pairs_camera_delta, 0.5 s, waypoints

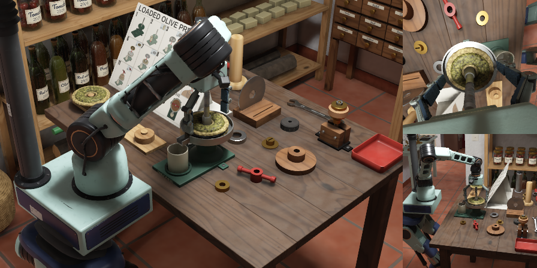R 17 -35 1725, 0 83 56, -68 41 -60, 135. Base. Camera 1059, 0 -83 -56

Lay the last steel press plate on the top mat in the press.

position x=+75 y=-33 z=-3 rotation rx=+6.3 ry=-3.0 rz=+5.3 grip=+3 | base forward=+0 left=+0 turn_left=+0.0
